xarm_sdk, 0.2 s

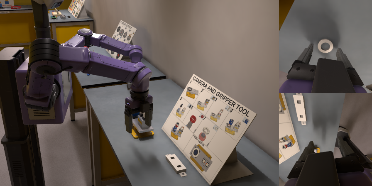R 441 -300 151, 0 0 -100, -87 -50 0, 80. L 478 376 39, 0 0 -100, 77 -64 0, 80. Base. Camera 353 -1289 723, 8 91 -40, 100 -8 1
right.set_servo_cartesian([440.5, -299.7, 151.4, 179.9, -0.1, -60.1])
right.set_gripper_position(726)
left.set_servo_cartesian([478.1, 376.1, 39.2, 179.8, -0.1, 50.5])
left.set_gripper_position(721)
base.move(0.0, 0.0, 0.0)

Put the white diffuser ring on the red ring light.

right.set_servo_cartesian([440.3, -299.7, 151.5, 180.0, -0.1, -60.1])
left.set_servo_cartesian([477.2, 375.9, 21.6, 179.8, -0.1, 50.5])
